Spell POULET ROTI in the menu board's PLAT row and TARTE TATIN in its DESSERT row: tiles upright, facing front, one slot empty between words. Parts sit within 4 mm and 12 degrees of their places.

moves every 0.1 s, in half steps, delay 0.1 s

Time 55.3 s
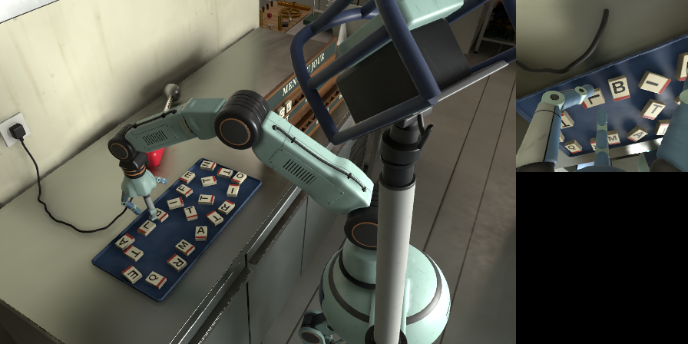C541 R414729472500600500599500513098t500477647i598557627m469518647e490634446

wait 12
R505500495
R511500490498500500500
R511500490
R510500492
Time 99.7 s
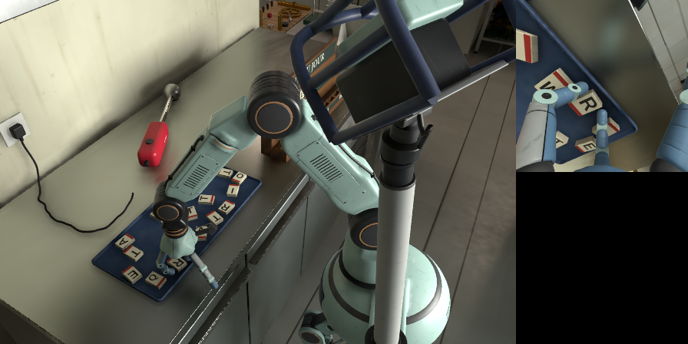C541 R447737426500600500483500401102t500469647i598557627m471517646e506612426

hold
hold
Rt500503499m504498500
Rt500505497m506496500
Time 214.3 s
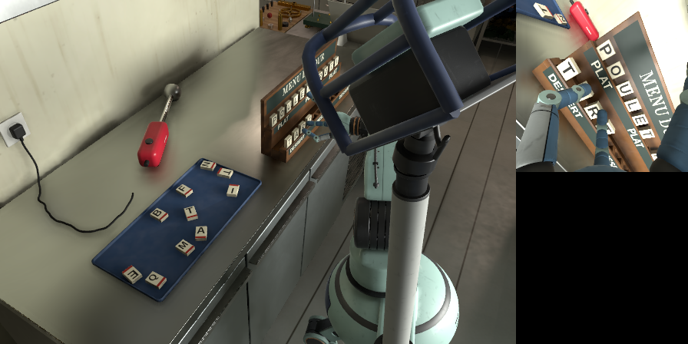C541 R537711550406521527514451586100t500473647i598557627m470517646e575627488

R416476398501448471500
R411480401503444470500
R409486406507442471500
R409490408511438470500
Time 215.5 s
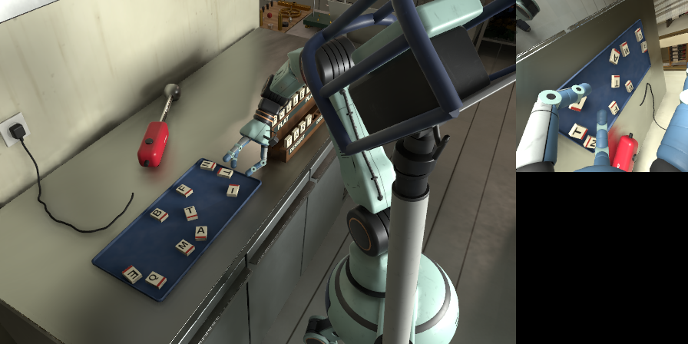C541 R480709489464577447409459503100t500473647i598557627m470517646e533610460

R410510419525440490500
R409512417527440492500
R409516415526440496500
R408518412527440498500
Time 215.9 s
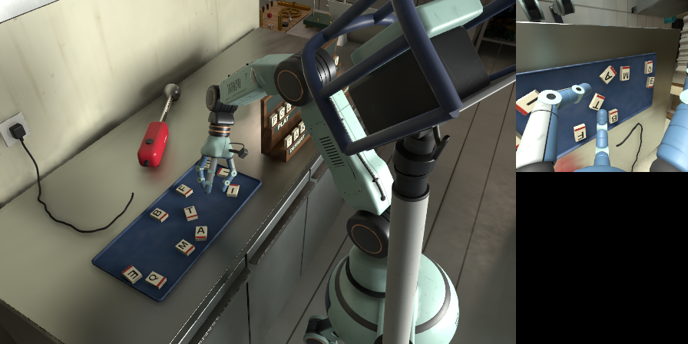C541 R461712471493588453416469455100t500473647i598557627m470517646e520612450

R410520411527442498500
R411522407527444500500
R412524405528446503500
R414526405528446505500
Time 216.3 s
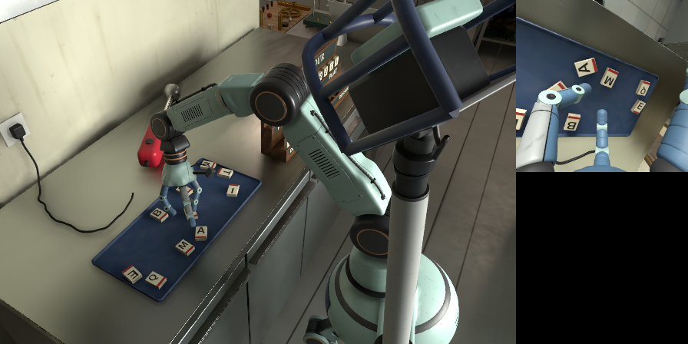C541 R442717452510596474443484419100t500473647i598557627m470517646e507618439

R416530404529446507500
R422532405529448507500
R434532414527452507500
R450532433521462505500
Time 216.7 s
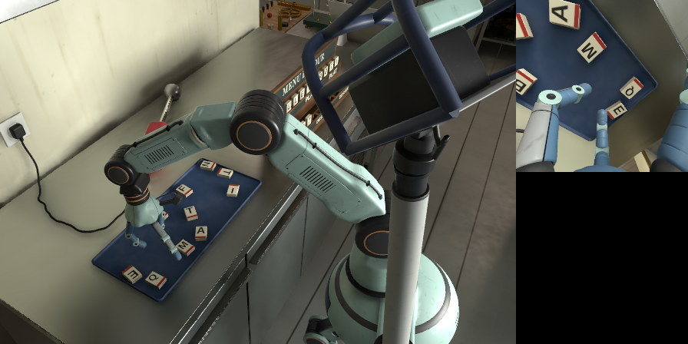C541 R426724433512599499479502402100t500473647i598557627m470517646e496625425

R468528455514478503500
R483520477504492501500
R494512492
R499506498
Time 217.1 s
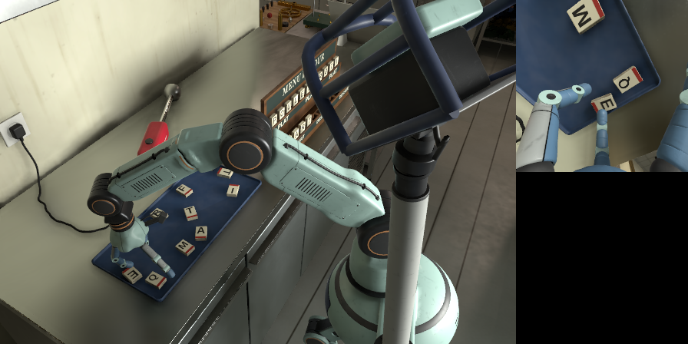C541 R421728427510599506489507401100t500473647i598557626m470517646e492629420

hold
hold
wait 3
R500508500
R500516500
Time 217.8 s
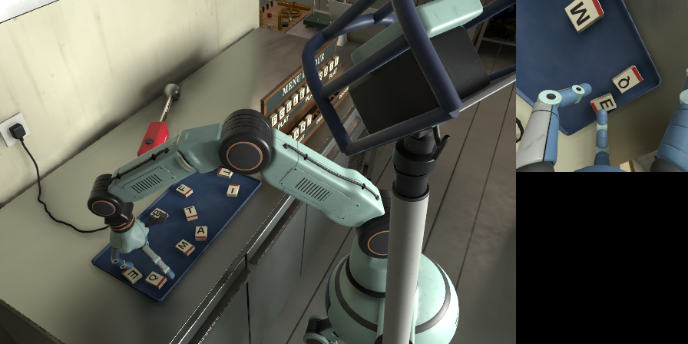C541 R421729427510599506489507401100t500473647i598557626m470517646e492630420

R500520500
R502520500
R502516500
R500510502
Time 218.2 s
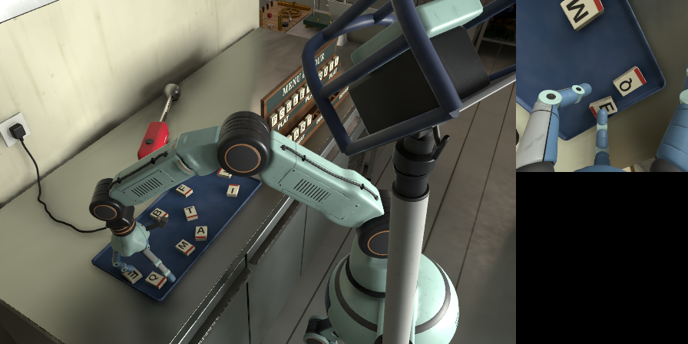C541 R421733427510599506489507401100t500473647i598557626m470517646e491631420

R504504507
R509502514
R510502519m500499501
R510500517m500498501
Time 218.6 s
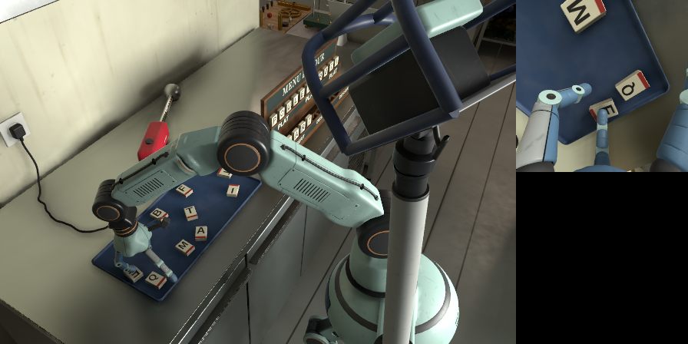C541 R422734429510599506489507401100t500473647i598557627m471518646e492630422

R505490505
R500482492500498502500m500498501
R496480481497498505500m501500500
R495484476493500511500m500501499
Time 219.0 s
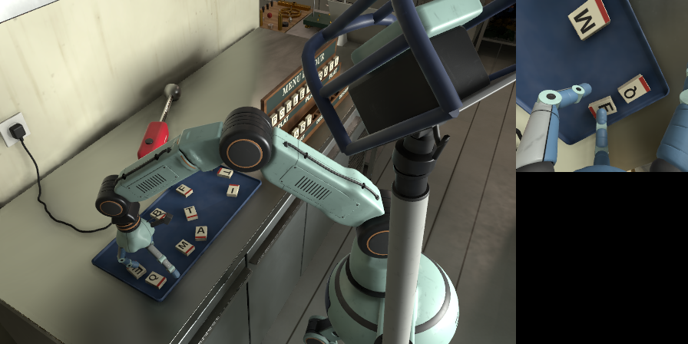C541 R423731429509599505489506401099t500473647i598557627m470516647e494628421

R493490476493500513500m500501499
R495492476495500511500
R496496481496500507500
R497498487
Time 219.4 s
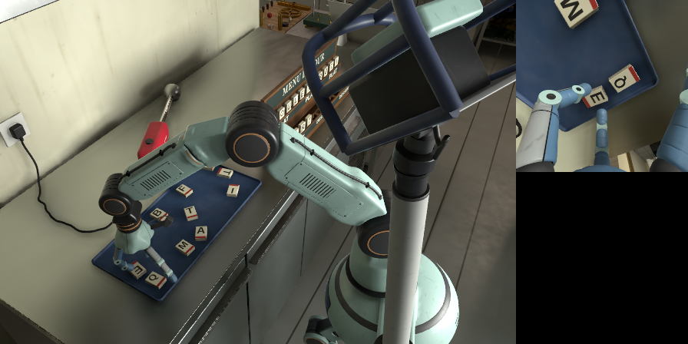C541 R421729424501600501489501401099t500473647i598557626m471516647e497624420

hold
hold
R500500500
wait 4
R498504500
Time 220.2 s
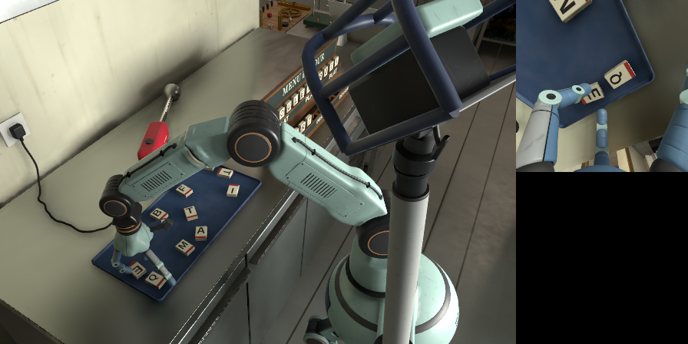C541 R421729422500600500489500401099t500473647i598557626m471516647e497624420

R499510498
R499518498500502500500
R499524498500504502500
R500528498498504500500
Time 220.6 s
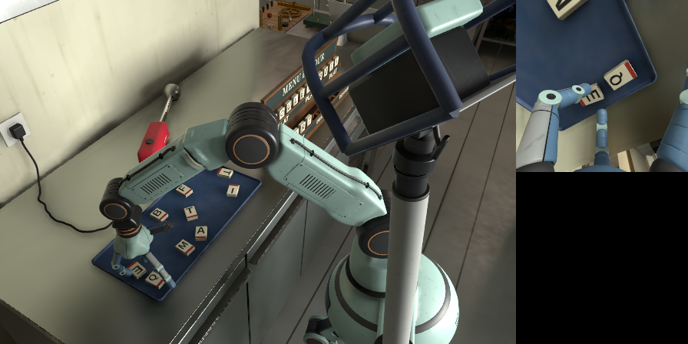C541 R421732422500600500488500401099t500473647i598557627m471516647e495626420

R500528500
R500520500500500500500
R500512500
hold
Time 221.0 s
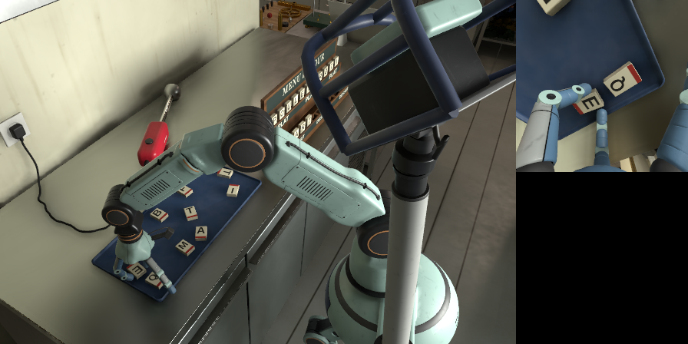C541 R421737422500600500487500401099t500473647i598557627m471516647e494628420

hold
hold
Rt500502500m508496500
hold
hold
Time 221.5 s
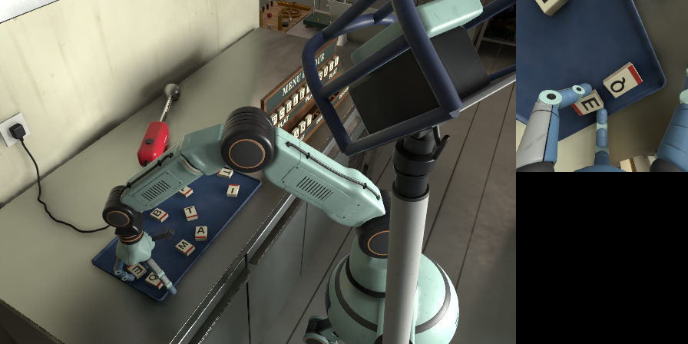C541 R421737422500600500487500401095t500475647i598557627m475514647e494628420

Rm504498500
Rt500503498m505497499
Rt500505497m506495499
Rt500506496m506494498
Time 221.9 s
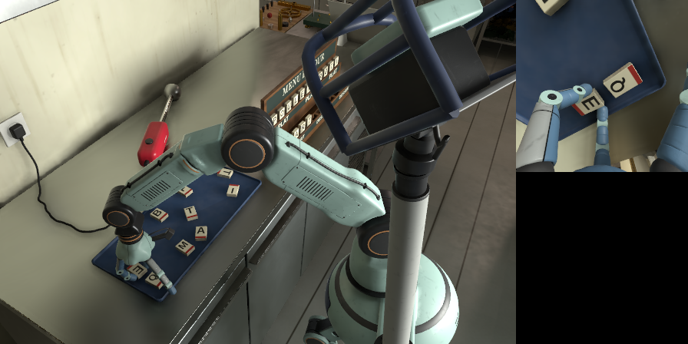C541 R421737422500600500487500401093t500475646i598557627m478514647e494628420

Rt500506497m506493498
Rt500506498m506491497
Rt500506499m505490496
hold
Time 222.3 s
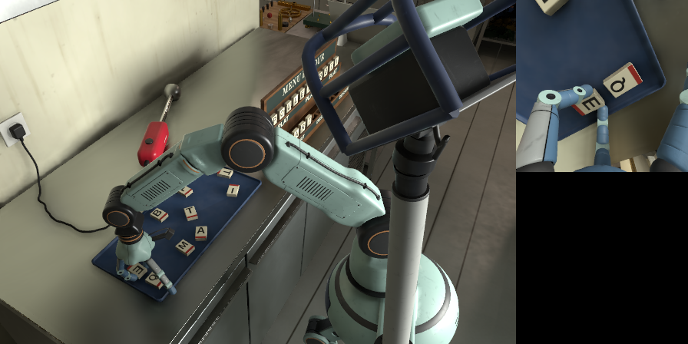C541 R421737422500600500487500401092t500475646i598557626m479513647e494628420

hold
R503490505500502502500
R509476513500504502500
R525462533496512501500
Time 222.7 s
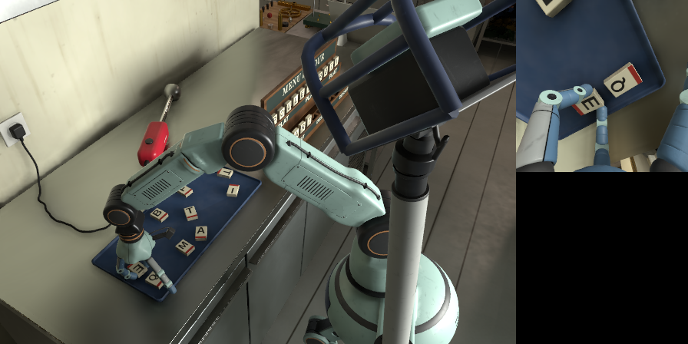C541 R421735423499600500486499401093t500475646i598557626m478512647e495626421

R540454555490524498500
R558450578482540496500
R569452590477550494500
R578458597475554494500
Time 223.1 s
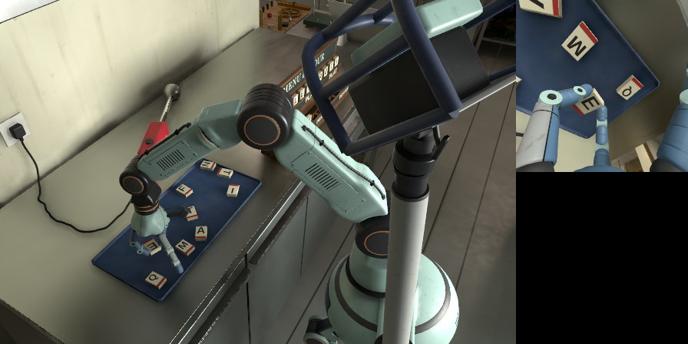C541 R433725438499599488460489409093t500475646i598557626m478512647e505617430

R583462600477554494500
R585466599479552495500
R585468599478552497500
R586472597480554499500
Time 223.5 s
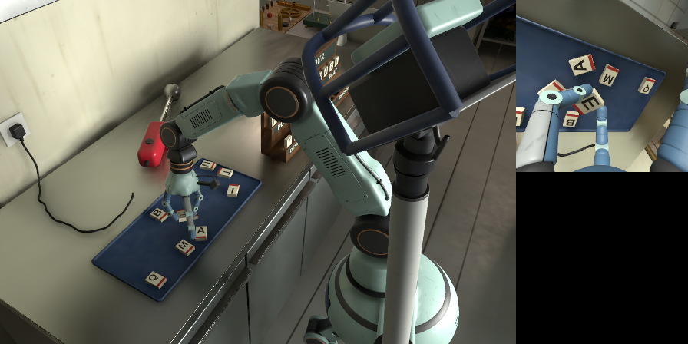C541 R451717459493596472428476435093t500475646i598557626m478512647e518610440

R588474597482556500500
R587476593481554502500
R587478593481554504500
R590480596482556506500
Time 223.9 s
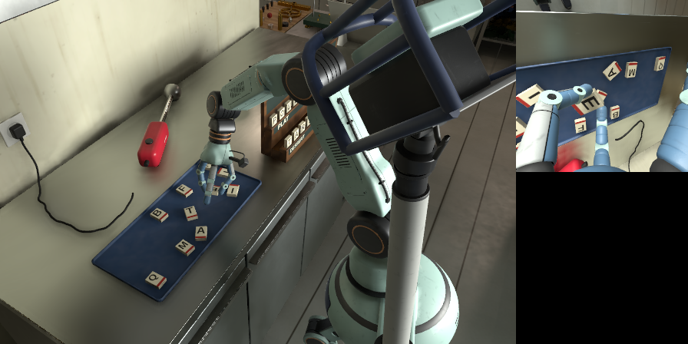C541 R470711479477590464409467474093t500475646i598557626m478512647e530606447

R589484593484558508500
R587484591484558508500
R587486591485556511500
R589488591486554515500
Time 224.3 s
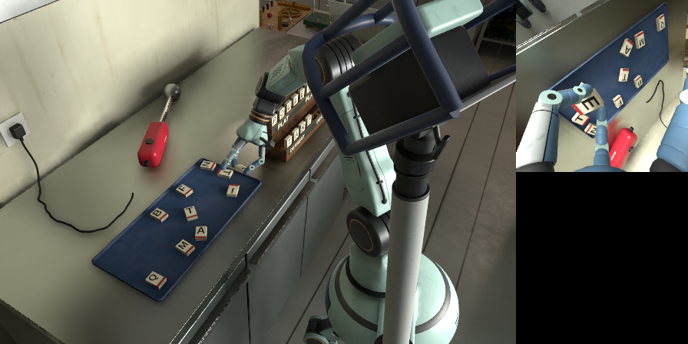C541 R488707500455583467411459519093t500475646i598557626m478512647e540605454

R591488592486556517500
R593488594487556520500
R593492594489554520500
R591494594491552522500
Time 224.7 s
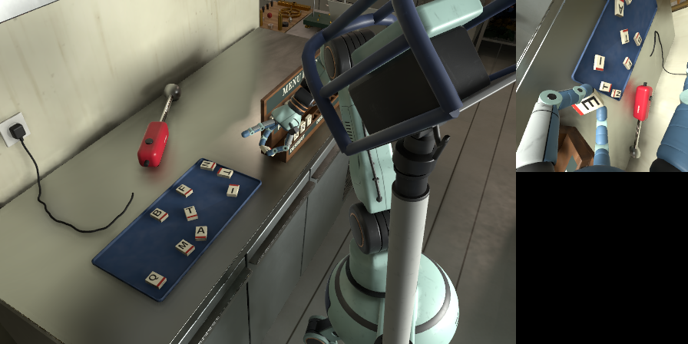C541 R508705520433572482433452556093t500475646i598557626m478512647e551606463

R590494596492552525500
R590496596493548527500
R590500598495548528500
R591502602499548531500
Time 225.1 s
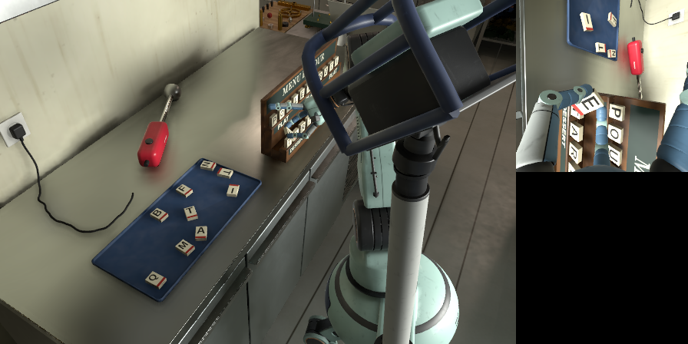C541 R527703542418557506469446578093t500475646i598557626m478512647e564612474

R589504601500546533500
R586508603504544536500
R582514606505542538500
R571522605506542543500
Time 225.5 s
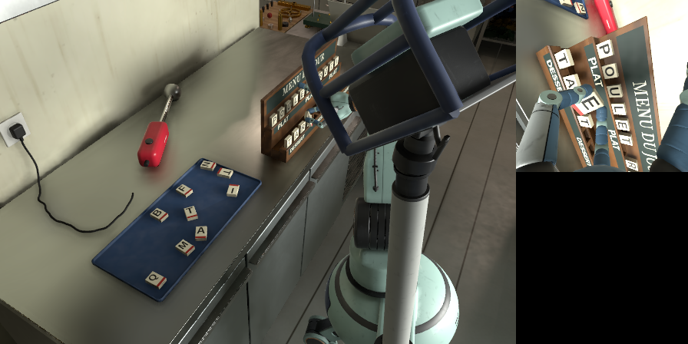C541 R546704565412533535510442581093t500475646i598557626m478512647e577624486

R558528602508540545500
R533534586508536543500
R509538566507532541500
R491532539504520528500
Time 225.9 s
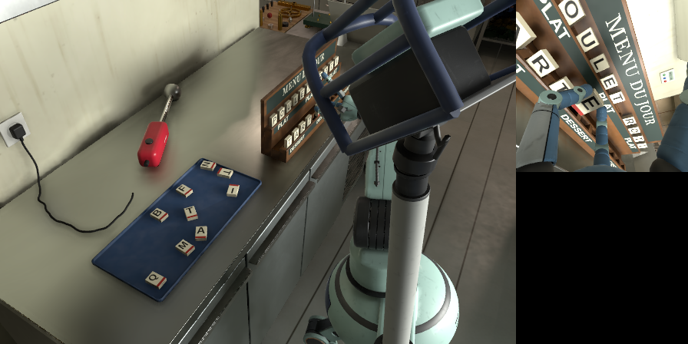C541 R556709585418504558547447571093t500475646i598557626m478512647e583642497

R483524521503508513500
R486512507501502504500
R493506502
R496502501
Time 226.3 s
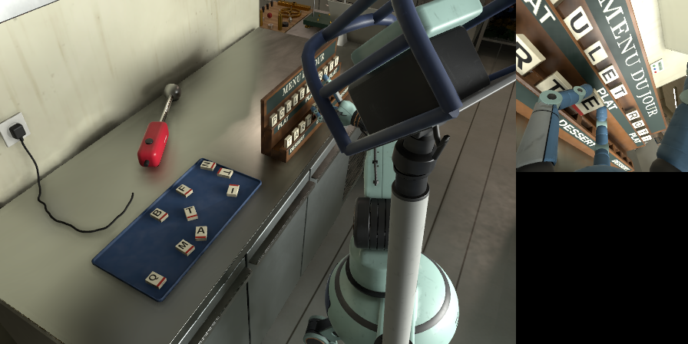C541 R554713587421498561553450568093t500475646i598557627m478512647e582647500

hold
hold
hold
hold
R500504500504498499500
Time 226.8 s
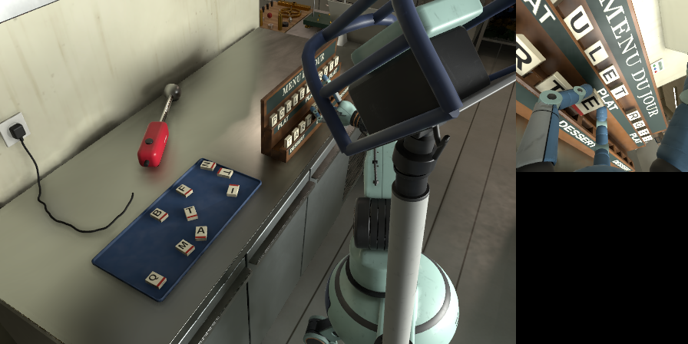C541 R553713588421498561553450568093t500475646i598557627m478512647e581647500

R502508500506494499500
R502514500504492499500
R502518499504494499500
R500520498
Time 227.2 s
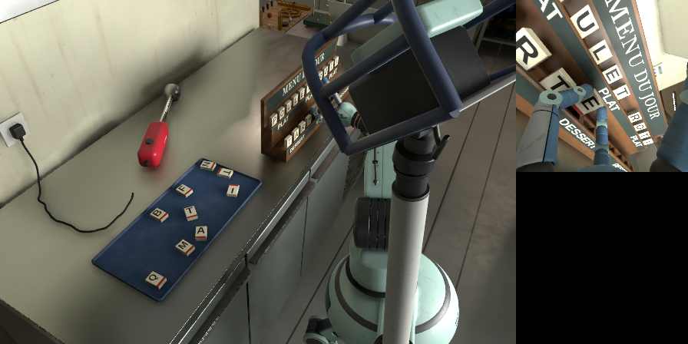C541 R554715587418497557550447569093t500475646i598557627m478512647e583651501

R500520500
R500518500500498500500
R500512500
hold
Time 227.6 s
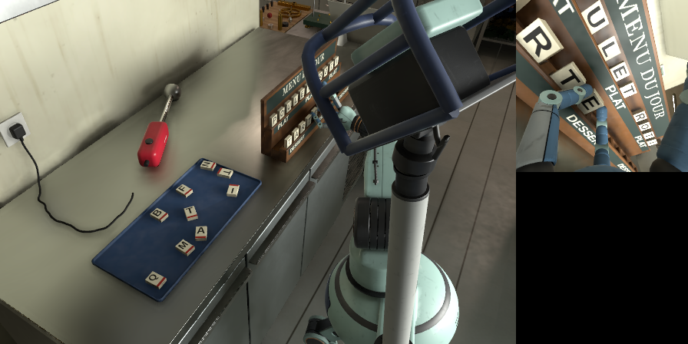C541 R554719587417496556549447569093t500475646i598557627m478512647e583654502

R500502500
hold
hold
Rt500497500m492504500
Rt500496500m489507500
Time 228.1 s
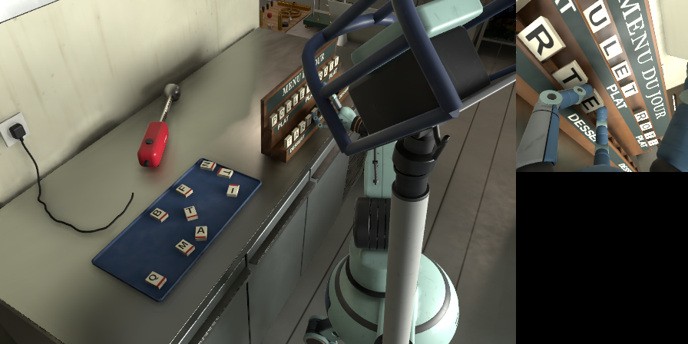C541 R554719587417496556549447569093t500475646i598557626m478512647e583654502

Rt500494500m489506499
Rt500498500m493505500
Rt500501500m500501500
Rt500503500m503498500
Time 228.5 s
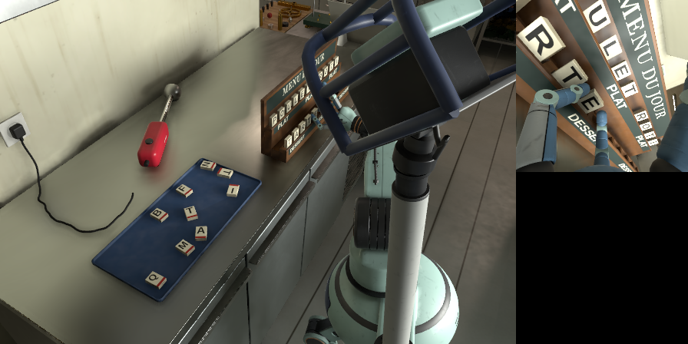C541 R554719587417496556549447569104t500471646i598557626m467519646e583654502

Rm504497500
Rm503498500
hold
hold
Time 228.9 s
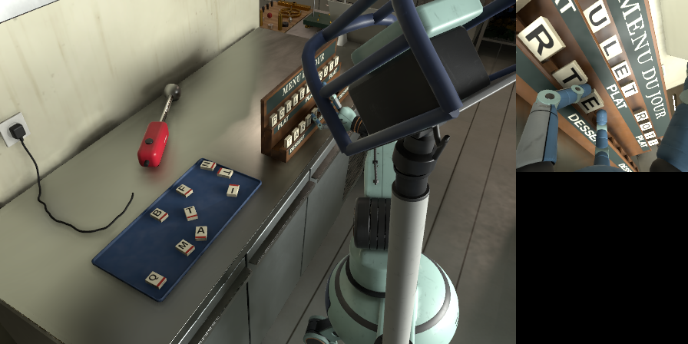C541 R554719587417496556549447569099t500473646i598557626m471516647e583654502

R504498493498502500500
R507494481494504501500
R503488462487502503500m500501500
R491482442476498505500
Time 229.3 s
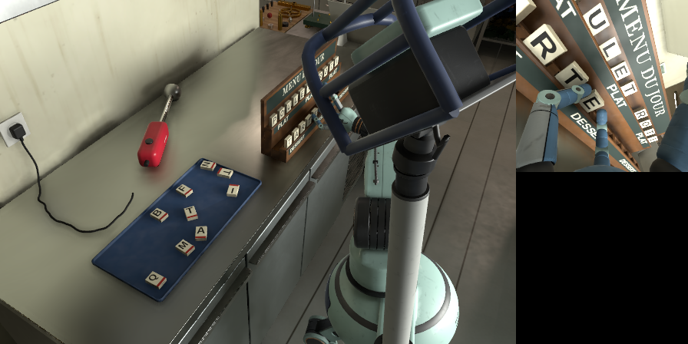C541 R554718583418498558551451570099t500474646i598557626m471516647e583649501

R473476424457490506500
R460472408440482508500
R450470400435478505500
R443470396436478501500
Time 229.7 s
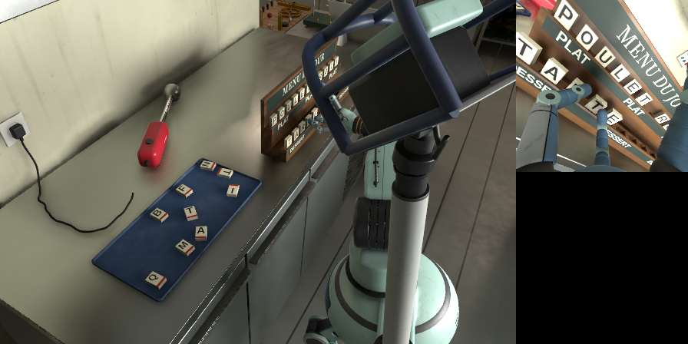C541 R548714567414512549546478586099t500474646i598557627m471517647e581637495

R437472392435478497500
R435474394436478493500
R433476393435478487500
R432480395439478479500
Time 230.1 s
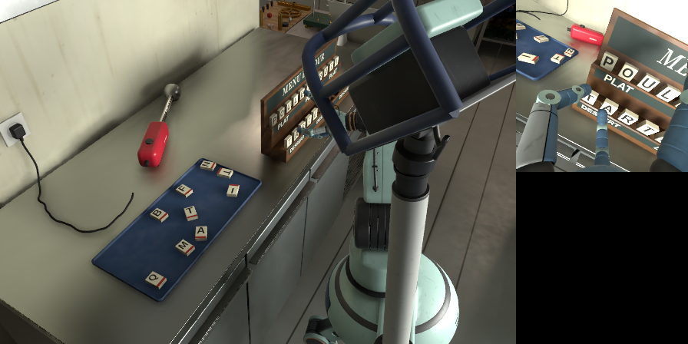C541 R533708541409535522532525591099t500474646i598557627m471517647e570617479

R430486399441478470500
R427490402445476462500
R421494409451478455500
R416500412456478450500
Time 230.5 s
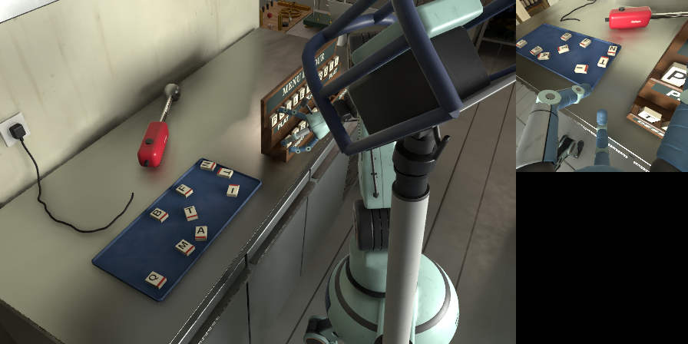C541 R517707519421560490529552580099t500474646i598557627m471517647e557607466

R412506419467478447500
R409510427478480445500
R404514436488482446500
R397520440496484448500
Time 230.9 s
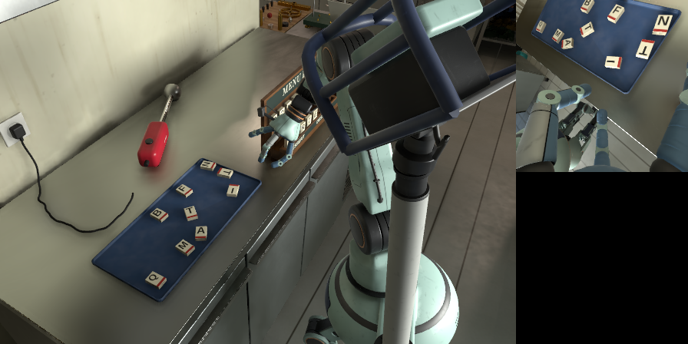C541 R498710502454582467540552575099t500474646i598557627m471517647e543605457

R393524448505488454500
R390528453512490460500
R383530456519494465500
R380534461521498472500
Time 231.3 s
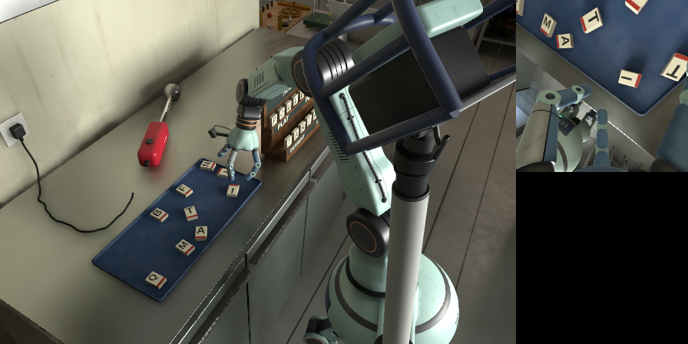C541 R478715492482594470547535581099t500474646i598557627m471517647e532607453

R377538464525500479500
R380540469528504484500
R395536475529510489500
R416534482529512492500
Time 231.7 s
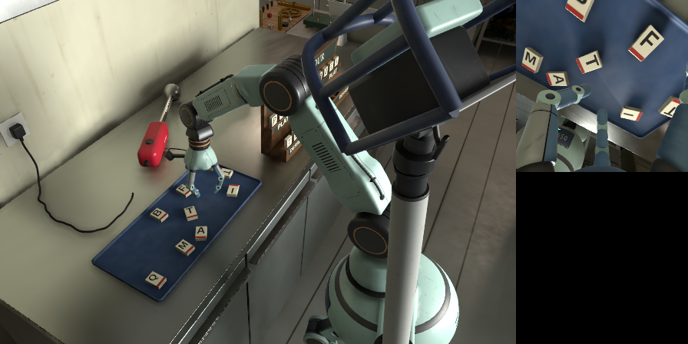C541 R450724485499600491553508584099t500474646i598557626m471517647e512617448

R447528489519510496500
R472520495
R490510500
R498506500
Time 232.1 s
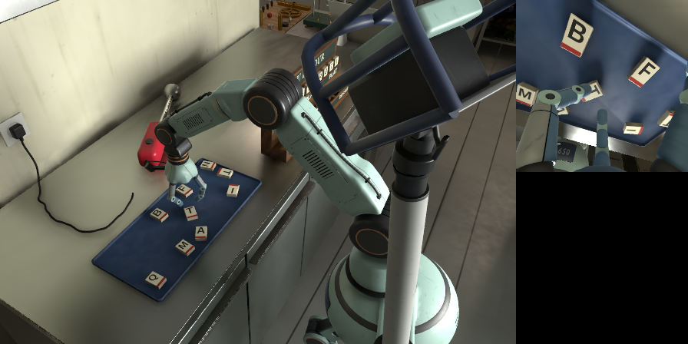C541 R442729484501600500557500582099t500474646i598557627m471517647e507621447

hold
hold
hold
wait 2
R500504500
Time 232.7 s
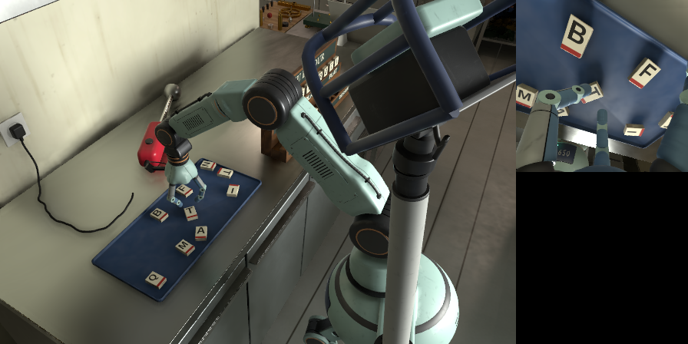C541 R442729484500600500557500582099t500474646i598557626m471517647e506622447

R500510500
R500518500502498500500
R498524500
R498526500
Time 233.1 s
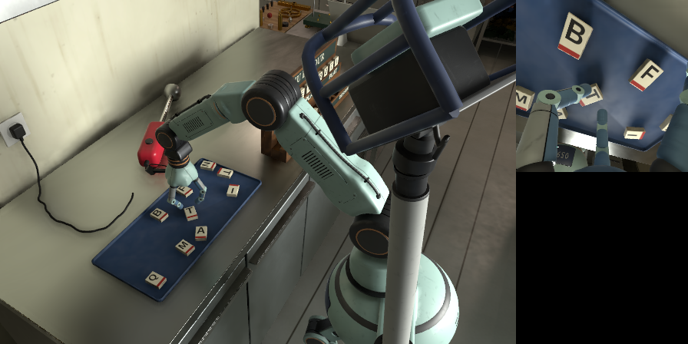C541 R442733484500600500556500583099t500474646i598557626m471517647e505623447

R500526500
R500520500
R500512500
R500506500
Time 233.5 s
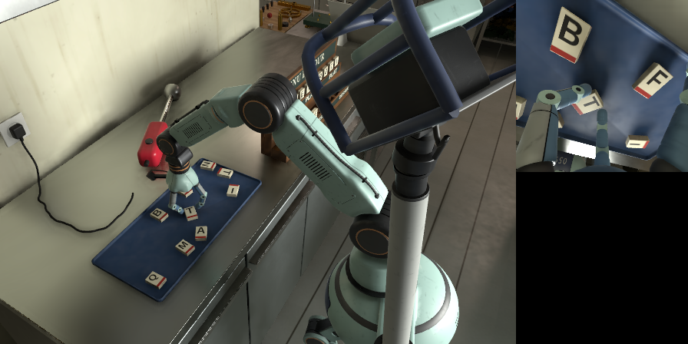C541 R442737484500600500556500583099t500474646i598557627m471517647e504625448

hold
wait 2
Rt500502500m508495500
hold
hold
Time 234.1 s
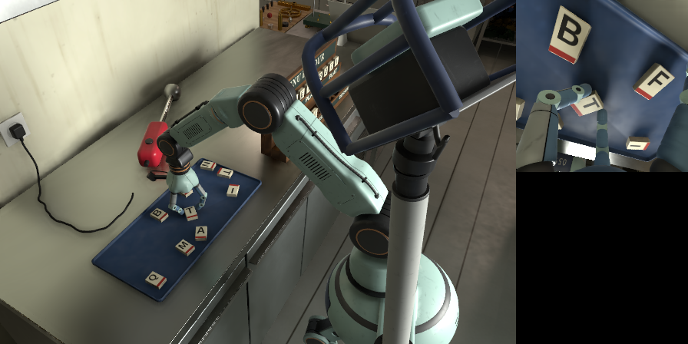C541 R442737484500600501556500583096t500475646i598557627m474515647e504625448

Rm504497500
Rt500502500m505496499
Rt500504499m506495499
Rt500506499m506494498
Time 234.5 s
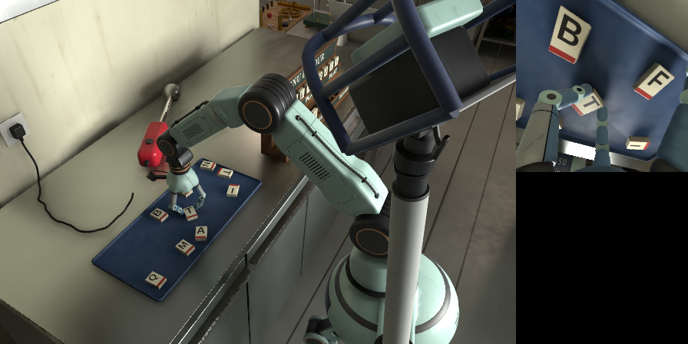C541 R442737484500600500556500583093t500474647i598557627m478513647e504625448

Rt500507498m506493497
Rt500508497
Rm505492495
hold
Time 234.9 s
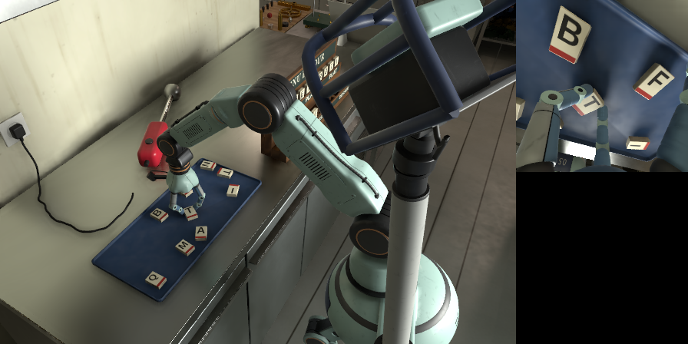C541 R442737484500600500556500583092t500476646i598557626m479514647e504625448

hold
R504488501
R513474505500500502500
R529454515494498507500
